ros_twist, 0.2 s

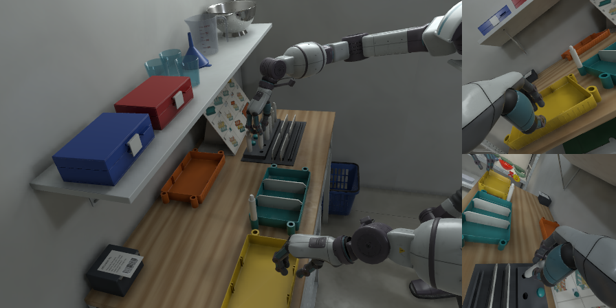R 791 -314 138, 0 -1 -100, 77 64 0, 10, tips 22 42 153, 33 70 154, 9 75 154. L 774 357 89, 32 -11 -94, -89 32 -34, 20, tips 21 -38 153, 34 -78 155, 9 -79 155. Base. Camera 870 963 883, 4 -83 -55, -99 3 -12

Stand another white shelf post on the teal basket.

right_twist: {linear: {x: 0.000, y: 0.010, z: 0.038}, angular: {x: 0.00, y: 0.00, z: 0.00}}
right_gripper: {position: 0.000}
right_thumb: {thumb_x: 0.000, thumb_y: 0.000, thumb_z: 0.000}
right_index: {index_x: 0.000, index_y: 0.000, index_z: 0.000}
right_middle: {middle_x: 0.000, middle_y: 0.000, middle_z: 0.000}
left_twist: {linear: {x: 0.000, y: 0.000, z: 0.000}, angular: {x: 0.00, y: 0.00, z: 0.00}}
left_gripper: {position: 0.020}
left_thumb: {thumb_x: 0.000, thumb_y: 0.000, thumb_z: 0.000}
left_index: {index_x: 0.000, index_y: 0.000, index_z: 0.000}
left_middle: {middle_x: 0.000, middle_y: 0.000, middle_z: 0.000}
cmd_vel: {linear: {x: 0.000, y: 0.000}, angular: {z: 0.00}}
